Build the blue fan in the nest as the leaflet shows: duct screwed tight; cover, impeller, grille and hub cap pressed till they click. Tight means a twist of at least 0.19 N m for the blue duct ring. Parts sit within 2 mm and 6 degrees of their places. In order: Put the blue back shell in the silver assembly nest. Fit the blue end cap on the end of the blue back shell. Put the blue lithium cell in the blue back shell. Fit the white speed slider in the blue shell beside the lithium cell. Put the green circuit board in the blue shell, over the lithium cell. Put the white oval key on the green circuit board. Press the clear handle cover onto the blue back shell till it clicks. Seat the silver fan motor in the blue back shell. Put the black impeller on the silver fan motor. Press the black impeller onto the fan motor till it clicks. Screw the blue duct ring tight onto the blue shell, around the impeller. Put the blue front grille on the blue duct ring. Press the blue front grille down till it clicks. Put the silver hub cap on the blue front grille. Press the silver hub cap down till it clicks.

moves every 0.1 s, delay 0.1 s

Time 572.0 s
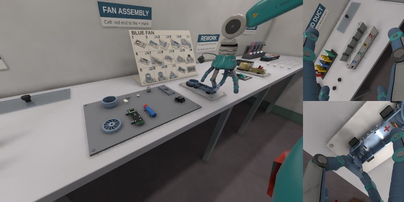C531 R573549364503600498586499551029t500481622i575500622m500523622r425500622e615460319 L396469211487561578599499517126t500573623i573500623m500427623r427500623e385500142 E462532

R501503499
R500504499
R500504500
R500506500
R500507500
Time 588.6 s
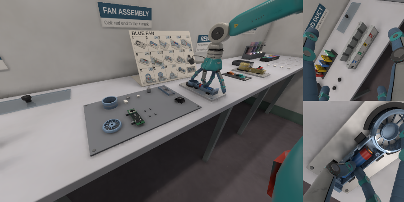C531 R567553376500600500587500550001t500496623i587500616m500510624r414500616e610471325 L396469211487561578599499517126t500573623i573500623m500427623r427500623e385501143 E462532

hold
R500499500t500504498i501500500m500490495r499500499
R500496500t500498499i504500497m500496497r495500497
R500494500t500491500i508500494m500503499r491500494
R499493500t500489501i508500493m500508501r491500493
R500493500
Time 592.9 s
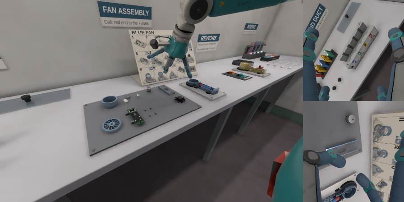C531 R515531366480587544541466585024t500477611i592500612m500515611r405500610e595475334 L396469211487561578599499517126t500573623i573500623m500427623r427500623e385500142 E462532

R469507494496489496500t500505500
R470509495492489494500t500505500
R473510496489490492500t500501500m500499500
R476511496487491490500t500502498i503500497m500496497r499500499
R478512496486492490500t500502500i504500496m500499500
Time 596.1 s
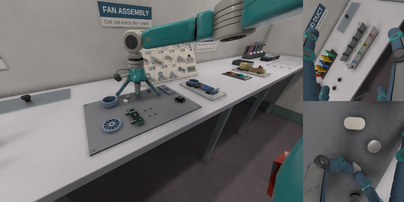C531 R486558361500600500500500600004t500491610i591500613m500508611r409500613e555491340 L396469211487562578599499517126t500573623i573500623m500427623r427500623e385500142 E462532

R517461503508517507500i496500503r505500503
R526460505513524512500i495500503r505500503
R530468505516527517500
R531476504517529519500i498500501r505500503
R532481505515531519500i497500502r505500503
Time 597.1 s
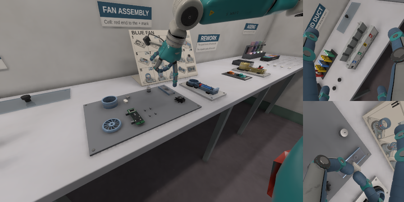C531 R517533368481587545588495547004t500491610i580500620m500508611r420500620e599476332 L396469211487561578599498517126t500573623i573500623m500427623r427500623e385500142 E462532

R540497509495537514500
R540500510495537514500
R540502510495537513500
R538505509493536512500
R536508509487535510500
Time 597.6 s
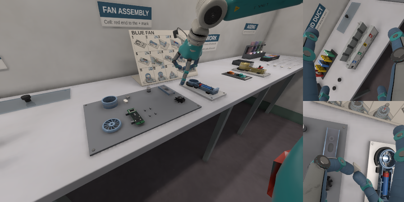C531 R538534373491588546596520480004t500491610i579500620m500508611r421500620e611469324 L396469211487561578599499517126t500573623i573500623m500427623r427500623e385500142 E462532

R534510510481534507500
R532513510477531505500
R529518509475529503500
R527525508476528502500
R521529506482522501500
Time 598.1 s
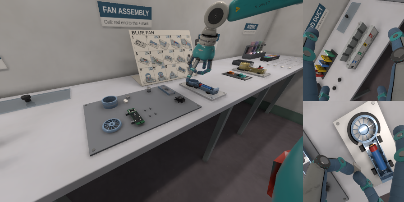C531 R554541377499599517568513428004t500491610i579500620m500508611r421500620e611471324 L396469211487561578599499517126t500573623i573500623m500427623r427500623e385500142 E462532

R514528503492513500500
R507519500498506499500
R502507499
R500500500
hold
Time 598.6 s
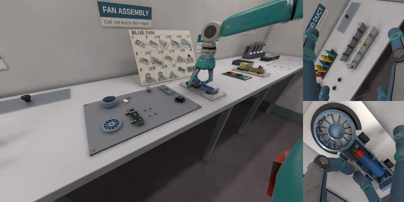C531 R561552378500600500550500413004t500491610i579500620m500508611r421500620e608478326 L396469211487561578599499517126t500573623i573500623m500427623r427500623e385500142 E462532

hold
R500501500
R499503500
R499503499
R500502499
hold
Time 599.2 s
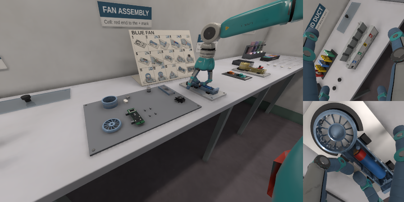C531 R560554378500600500550500413004t500491610i579500620m500508611r421500620e608479327 L396469211487561578599499517126t500573623i573500623m500427623r427500623e385500142 E462532

hold
hold
R500499500501500501500
R500500500501501501500
R501501499
R501501499
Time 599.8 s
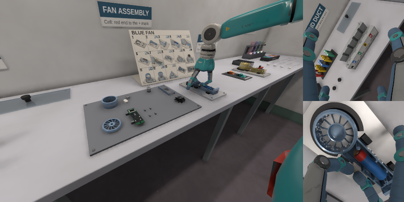C531 R560554378499600501549501413004t500491610i579500620m500508611r421500620e608479326 L396469211487561578599499517126t500573623i573500623m500427623r427500623e385500142 E462532

hold
R500499500
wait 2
R500500500498500503500
R500502500496500506500
hold
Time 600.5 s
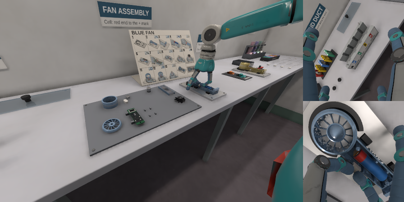C531 R560555378497600499549501413004t500491610i579500620m500508611r421500620e608480326 L396469211487561578599499517126t500573623i573500623m500427623r427500623e385500142 E462532

R500501499
hold
R500500500
hold
hold
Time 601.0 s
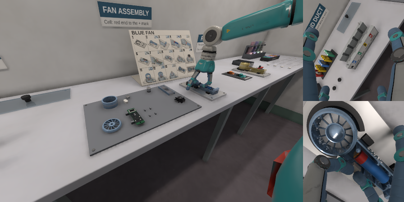C531 R560556378494600498549501413004t500491610i579500620m500508611r421500620e608480326 L396469211487561578599499517126t500573623i573500623m500427623r427500623e385500142 E462532

hold
Rt500502499m500498499
R500499500t500500501m500499500
Rt500498500m500502500
Rt500497500m500503500
Rt500496500m500504500
hold
Rt500497500
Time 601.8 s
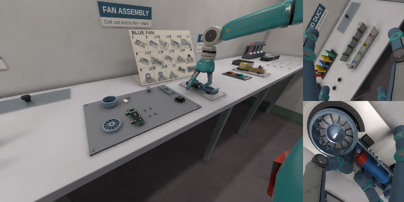C531 R560556378494600498549501413009t500489610i579500620m500511610r421500620e608480326 L396469211487561578599499517126t500573623i573500623m500427623r427500623e385500142 E462532

hold
Rm500501500
hold
R500495499m500501500
R500488499
R501481500i506500496r494500497
R501478500t500500501i511500493m500501501r490500494
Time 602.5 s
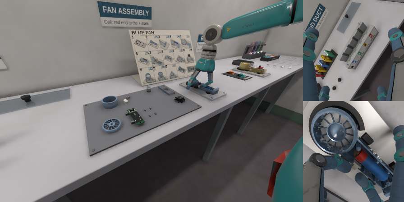C531 R560554377494600498549501413013t500486610i579500620m500513610r421500620e608479326 L396469211487561578599499517126t500573623i573500623m500427623r427500623e385500142 E462532

R500482500i511500493r489500493
R500491499i509500494r490500493
Ri507500495r492500494
Ri506500495r494500495
R500499500i505500496r496500497
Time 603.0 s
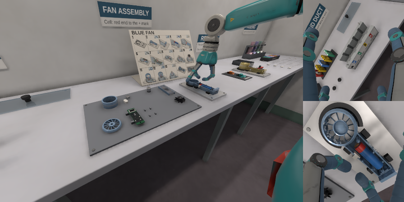C531 R560547377494600498549501413014t500486611i592500612m500513611r407500611e609476325 L396469211487561578599499517126t500573623i573500623m500427623r427500623e385500142 E462532

Rt500498502m500503502
Rt500485510m500515510
Rt500466514m500536515
Rt500451511m500547511
Rt500458504m500544504
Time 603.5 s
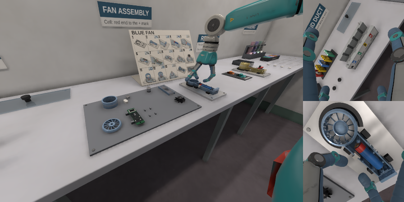C531 R560547378494600498549501413054t500466623i596500608m500533624r404500609e609476326 L396469211487561578599499517126t500573623i573500623m500427623r427500623e385500142 E462532

Rt500470498m500531498
Rt500486497m500517497
hold
hold
R500493499t500508499m500492499
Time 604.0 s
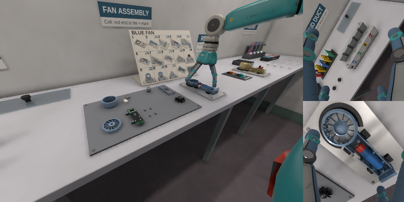C531 R560547378494600498549501413126t500428623i596500608m500572624r404500609e609476326 L396469211487561578599499517126t500573623i573500623m500427623r427500623e385500142 E462532

R498486498501499500500t500512500m500488500
R493477495503495500500t500512499m500490499
R488473490505492500500t500509500m500490499
R484474487511491499500t500507500m500490500
R482479485517490499500t500505500m500489500
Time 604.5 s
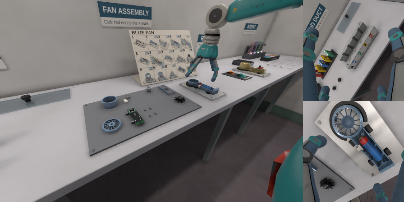C531 R557538375495600503556506417103t500442623i596500608m500558623r404500609e611469324 L396469211487561578599499517126t500573623i573500623m500427623r427500623e385500142 E462532

R481484483519488499500t500505500m500488500
R480487482518488499500t500506500m500489500
R479489482518487499500t500507500m500489500
R477490481517486498500t500508500m500488500
R474491479513485498500t500508500m500488500
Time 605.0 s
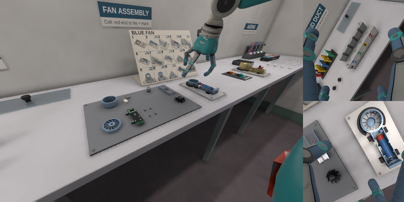C531 R546531367493593536573529438079t500451623i596500608m500543623r404500609e614463321 L396469211487562578599499517126t500573623i573500623m500427623r427500623e385500142 E462532

R472491478509484498500t500507500m500488500
R471493477505483497500t500509500m500488500
R471495477502482496500t500512500m500487500e485513513
R470497477501482496500t500512500m500488500e484516515
R470498478501482496500t500512500m500494500e483519514
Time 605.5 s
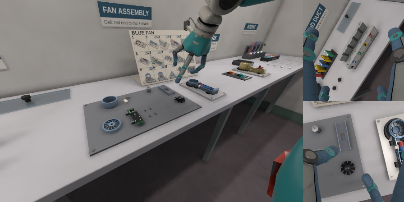C531 R530528355485589544590531468048t500465623i596500608m500526624r404500609e608471326 L396470211487561578599499517126t500573623i573500623m500427623r427500623e385501142 E462532

R471501477500482497500t500513500m500495500e481519513
R471500478500482497500t500504500m500496499
R471502477501482497500t500504498i497500502m500491496r501500501
R471503477501482497500t500503499i499500500m500499499r500500499
R471506477500483496500t500505498i499500501m500495498r501500500
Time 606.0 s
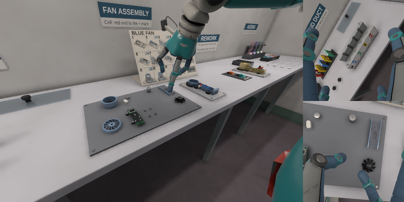C531 R514529343477589539597525500027t500476623i595500610m500516622r404500609e596480334 L396469211487561578599499517126t500573623i573500623m500427623r427500623e385501142 E462532

R471507479498483495500t500506498i497500502m500495498r503500503
R472508480494483493500t500501501i502500499m500503501r498500498
R474509481490484490500t500499501i501500499m500501501r497500497
R476511483489486488500t500502500i498500502m500497499r499500499
R478513484488487487500t500499501i501500499m500501501r498500498
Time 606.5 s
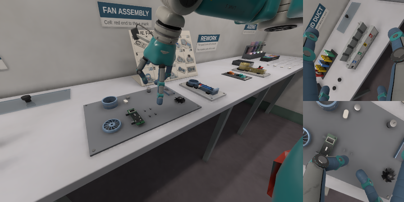C531 R499534332480595522595514528023t500480622i595500609m500516622r405500610e577488339 L396469211487561578598499517126t500573623i573500623m500427623r427500623e385501142 E462532

R479516485488487486500t500503499i499500501m500497499r501500501
R480519486488488487500t500499501i502500498m500505502r498500499
R483524488491490491500
R488527490495492495500t500499501
R494523494499495498500m500503501
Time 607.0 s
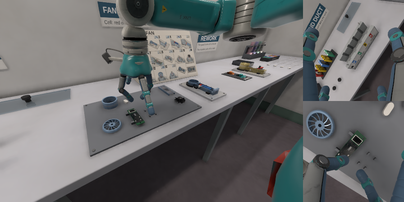C531 R488545325498600500588501547023t500481623i595500609m500517623r404500609e560495340 L396469211487562578598499517126t500573623i573500623m500427623r427500623e385501142 E462532

R497515497
R499507499500500500500
Rr498500498
hold
hold
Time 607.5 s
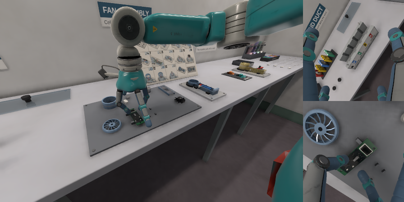C531 R487551324500600500587500549025t500481623i596500608m500519623r405500610e558497339 L396469211487561578599499517126t500573623i573500623m500427623r427500623e385501142 E462532

R502505500501499501500
R502511500
R502511500
R501507500
R500503499
hold
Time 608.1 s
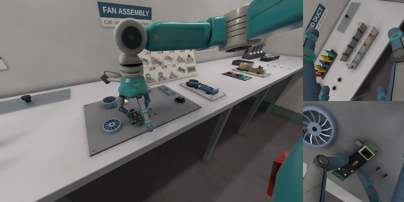C531 R488556324499600500587501550025t500481623i596500608m500519623r405500610e559499338 L396469211487561578599499517126t500573623i573500623m500427623r427500623e385501142 E462532

hold
hold
Rt500505500m500495500
hold
Rt500505500m500495500
Rt500505500m500494500
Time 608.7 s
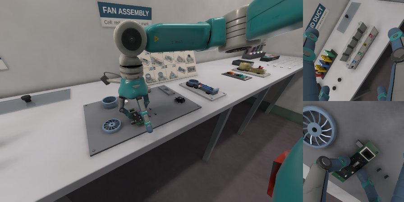C531 R487556324499600500587501550017t500485623i596500608m500515623r405500610e559499338 L396469211487561578599499517126t500573623i573500623m500427623r427500623e385501142 E462532

Rt500505500m500494500
Rt500505500m500494500
Rt500503499m500496498r499500499
R501500500t500506496i498500502m500491494r501500500
Rt500509494i495500504m500487491r503500503
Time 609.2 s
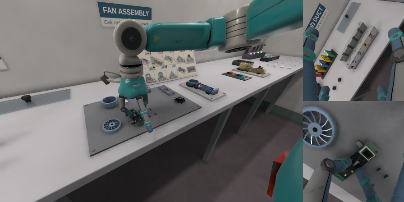C531 R487556324499600500587501550013t500487624i596500609m500513624r406500611e559499338 L396469211487561578599499517126t500573623i573500623m500427623r427500623e385501142 E462532

Rm500487492r505500504
R501494500i495500504m500487493r505500504
R502484501i495500504r505500504
R508471505503499502500i495500504r505500503
R519460511507500507500i494500504
